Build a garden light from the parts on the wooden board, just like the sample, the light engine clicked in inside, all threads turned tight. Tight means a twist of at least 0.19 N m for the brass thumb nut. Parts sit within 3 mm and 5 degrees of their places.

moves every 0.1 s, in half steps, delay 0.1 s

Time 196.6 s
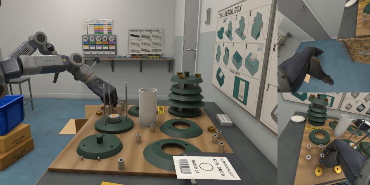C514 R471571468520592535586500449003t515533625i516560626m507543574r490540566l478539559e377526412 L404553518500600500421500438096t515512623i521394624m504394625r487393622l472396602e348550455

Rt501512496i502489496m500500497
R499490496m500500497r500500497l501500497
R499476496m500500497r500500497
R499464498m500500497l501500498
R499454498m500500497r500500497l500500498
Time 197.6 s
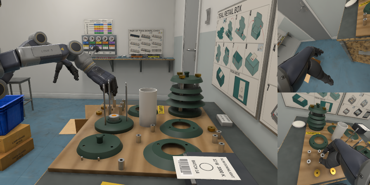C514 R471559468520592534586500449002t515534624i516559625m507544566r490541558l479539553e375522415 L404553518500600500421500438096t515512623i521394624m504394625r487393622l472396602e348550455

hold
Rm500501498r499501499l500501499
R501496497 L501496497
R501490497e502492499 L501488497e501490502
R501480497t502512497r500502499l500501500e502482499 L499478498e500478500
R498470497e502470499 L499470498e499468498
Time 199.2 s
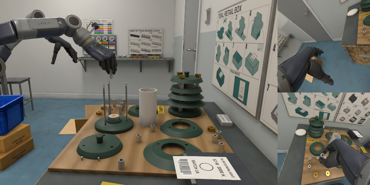C514 R471533468520592535586500449002t516534624i516559625m507545562r490543556l478542551e375499416 L404528518500600500421500438096t515512623i521394624m504394625r487393622l472396602e349528457

R498460497e500460500 L498458497e500460500
R499460498e502460499 L501460497e500460500
R501458497e503460501 L501460497e500460500
R501458497e501460502 L501460497e500460500
R501458497e500460500 L501458497e501460502
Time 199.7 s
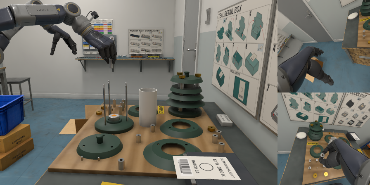C514 R471522468520592534586500449002t516534624i516559625m507545562r490543556l478542551e375488416 L404516518500600500421500438096t515512623i521394624m504394625r487393622l472396602e349516457

R499460496e500460500 L499458496e500460500
R499460496e500460500 L498458497e500460500
R499458498e501458502 L499458498e501460502
R499458498e501460502 L501458497e501460502
R501462497e500460500 L501460497e500460500
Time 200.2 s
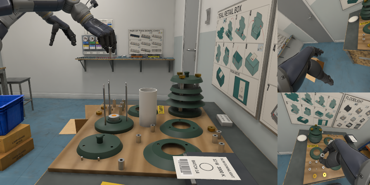C514 R471511468520592535586500449002t516534624i516559625m507545562r490543556l478542551e375477416 L404505518500600500421500438096t515512623i521394624m504394625r487393622l472396602e349505457

R499466496e502462499 L499464496e498460497
R499472496e502464496 L499472496e494460492
R498480497e503476498 L499480496e496472493
R499490498e503490501
L499498498
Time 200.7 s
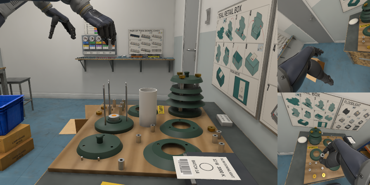C514 R471504468520592535586500449002t516534624i516559625m507545562r490543556l478542551e375467415 L404498517500600500421500438096t515512623i521394624m504394625r487393622l472396602e348495455

hold
hold
hold
R506504479500492500500
R513510462500482500500
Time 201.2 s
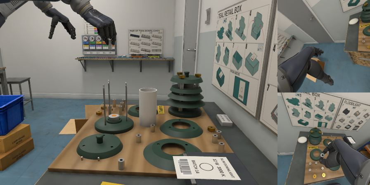C514 R471504468520592535586500450002t516534624i516559625m507545562r490543556l478542551e375467415 L404498518500600500421500438096t515512623i521394624m504394625r487393622l472396602e348495455

R520514451500476500500
R523518444502472499500
R525520440502472499500
R525518440500472500500
R525518440500470500500
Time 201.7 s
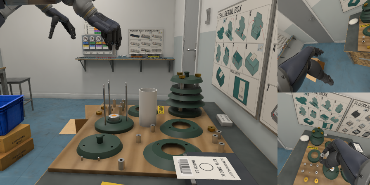C514 R477509454511592539596500472002t516534624i516559625m507545562r490543556l478542551e376474407 L404498518500600500421500438096t515512623i521394624m504394625r487393622l472396602e348495455

R526518442500470500500
R525518443500470500500e542550441
R524520441500470500500
R524520441501470502500
R525518443503470501500
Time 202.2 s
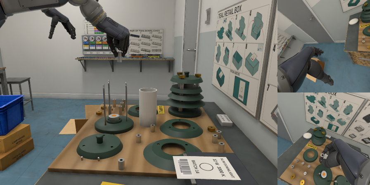C514 R484515439500592540600500500002t516534624i516559625m507545562r490543556l478542551e385487392 L404498518500600500421500438096t515512623i521394624m504394625r487393622l472396602e348495455

R523518444502470499500
R520518446500472500500e554524421
R518514455501478502500
R514510467503482501500
R507506481
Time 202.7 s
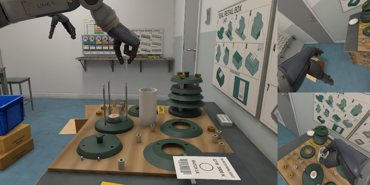C514 R490519425490591539597500525002t516534624i516559625m507545562r490543556l478542551e399494373 L405498517500600500421500438096t515512623i521394624m504394625r487393622l472396602e348495455

R500500493500498500500
R497498499
hold
hold
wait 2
R497500499
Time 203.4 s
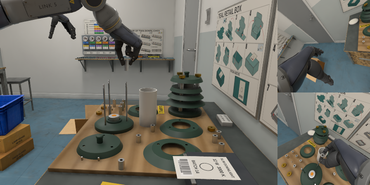C514 R490520424489591539596500528002t516534624i516559625m507545562r490543556l478542551e401495371 L405498518500600500421500438096t515512623i521394624m504394625r487393622l472396602e348495455

hold
R496500498
hold
hold
hold
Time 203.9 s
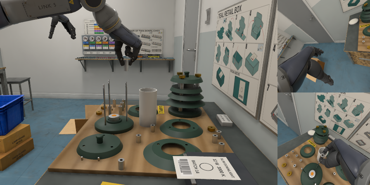C514 R490520424489591539596500528002t516534624i516559625m507545562r490543556l478542551e400495372 L405498518500600500421500438096t515512623i521394624m504394625r487393622l472396602e348495455

R499498498
R502496499
R504492502
R507490503
R509488503
R511484505
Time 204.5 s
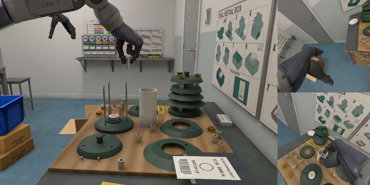C514 R492518425489591539596500528002t516534624i516559625m507545562r490543556l478542551e403495367 L405498518500600500421500438096t515512623i521394624m504394625r487393622l472396602e348495455

R512482507e559494433
R514482510e570486425
R509484511500500500500e569480430
R498494508e553478439
R487506499e534478442
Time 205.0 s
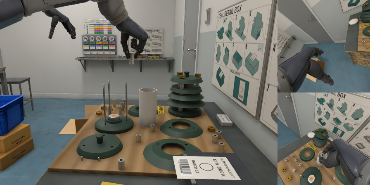C514 R495514428489592539596500528002t516534624i516559625m507545562r490543556l478542551e420493350 L405498517500600500421500438096t515512623i521394624m504394625r487393622l472396602e348495455

R485514491e521478445
R482518488e516476448
R483518485e512478456
R487514487e508482466
R489510491e506486477
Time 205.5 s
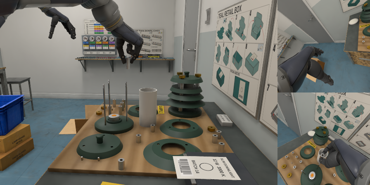C514 R491519425489591539596500528002t516534624i516559625m507545562r490543556l478542551e425486336 L405498517500600500421500438096t515512623i521394624m504394625r487393622l472396602e348495455

R492506496e504492488
R496502498
hold
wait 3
L497502499
R497496499e506508501 L497508499e501508502
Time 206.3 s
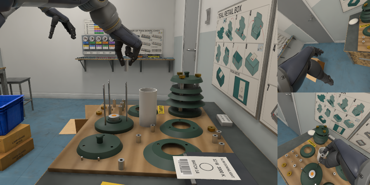C514 R490520424489591539596500528002t516534624i516559625m507545562r490543556l478542551e426484332 L405498517500600500421500438096t515512623i521394624m504394625r487393622l472396602e348495455

Re507514500 L497512499e501516502
Re508518502 L499516498e502518503
Re508520502 L499518498e501520502
Re508522502 L497522499e501524502
Re511524502 L497524499e501526502
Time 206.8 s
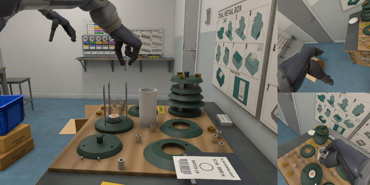C514 R490520424488591539596500528002t516534624i516559625m507545562r490543556l478542551e428488332 L405502517500600500421500438096t515512623i521394624m504394625r487393622l472396602e348499455

Re513526501 L497528499e501530502
Re517528501 L499532498e501534502
Re520530501 L499534498e501536502
Re520532501 L497536499e501538502
Re523532502 L497538499e501540502
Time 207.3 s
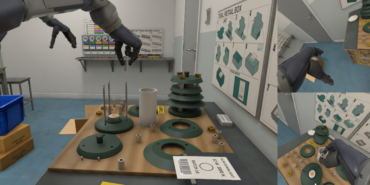C514 R490520424489591539596500528002t516534624i516559625m507545562r490543556l478542551e431496332 L405510517500600500421500438096t515512623i521394624m504394625r487393622l472396602e348508455

Re526532502 L497540499e500540500
Re526530502 L499542498e500540500
Re527530501 L499544498e499540498
R499498498e530528502 L497544499e499540498
Re530526502 L497542499e499540498
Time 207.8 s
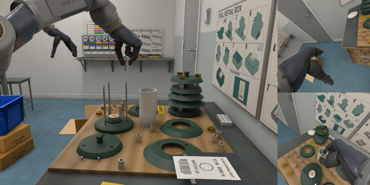C514 R490520424489591539596500528002t516534624i516559625m507545562r490543556l478542551e437505332 L405522517500600500421500438096t515512623i521394624m504394625r487393622l472396602e348519455

Re530526502 L497542499e499540498
Re531524503 L497544499e499540498
Re533522502 L497542499e499540498
Re533522502 L499540498e500540500
Re533520502 L499540498e501540502
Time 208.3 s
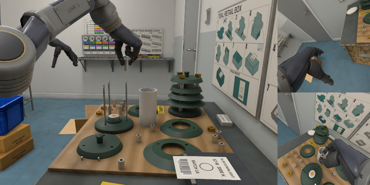C514 R490520424489591539596500528002t516534624i516559625m507545562r490543556l478542551e445512332 L404534517500600500421500438096t515512623i521394624m504394625r487393622l472396602e348530454

Re534520504 L497538499e502540503
Re534518504 L498534501e505540504
R497500499e532516505 L498532501e506540506
Re531516503 L497530499e504538507
Re527512504 L497526499e503532505
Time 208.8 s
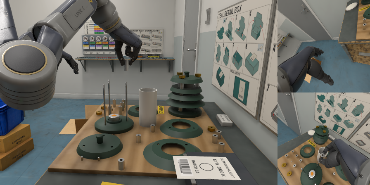C514 R490520424489591539596500528002t516534624i516559625m507545562r490543556l478542551e454517333 L405545517500600500421500438096t515512623i521394624m504394625r487393622l472396602e348542455

Re519508504 L499522498e501524502
Re515506504 L499520498e500520500
Re512506504 L497518499e500518500
L497514499e500514500
L497510499e500508500
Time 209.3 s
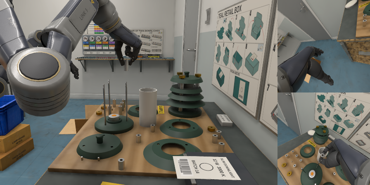C514 R490520424489591539596500528002t516534624i516559625m507545562r490543556l478542551e459520334 L405551517500600500421500438096t515512623i521394624m504394625r487393622l472396602e349549455

Le500504500
hold
hold
R497516499
R497532499
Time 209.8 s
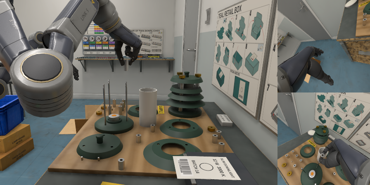C514 R490520424489591539596500528002t516534624i516559625m507545562r490543556l478542551e460520334 L405552517500600500421500438096t515512623i521394624m504394625r487393622l472396602e348550455

R497532499
R499526498
R499516498
R498506501
hold
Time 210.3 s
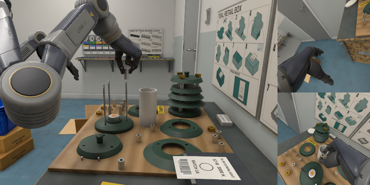C514 R490527424489591539596500528002t516534624i516559625m507545562r490543556l478542551e454525333 L405552517500600500421500438096t515512623i521394624m504394625r487393622l472396602e348550455

R497500499
hold
hold
R496504501501500497500
R494508499
R494508499501500497500
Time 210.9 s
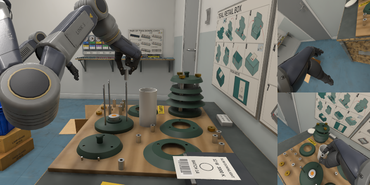C514 R490528424489591539596499528002t516534624i516559625m507545562r490543556l478542551e453526334 L405552517500600500421500438096t515512623i521394624m504394625r487393622l472396602e348550455

R497506499
R499508498
R499510498
R497510499
R497508499
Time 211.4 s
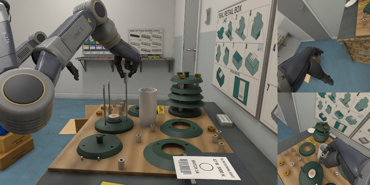C514 R490531424490591539596498528002t516534624i516559625m507545562r490543556l478542551e451528333 L405552517500600500421500438096t515512623i521394624m504394625r487393622l472396602e348550455

R497506499
hold
hold
hold
hold
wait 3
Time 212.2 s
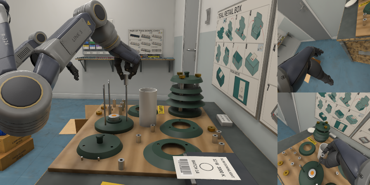C514 R490532424490591539596498528002t516534624i516559625m507545562r490543556l478542551e449529333 L405552517500600500421500438096t515512623i521394624m504394625r487393622l472396602e348550455

hold
R497516499t502518493i502484494m500500501r500500501e491504497
R497538499t502523491i503480492e473516496
R497558499e456528498
R497574499t502522491i504479492r500500499e445532500 L500500500
R497576499i504479491m500500499e442530500
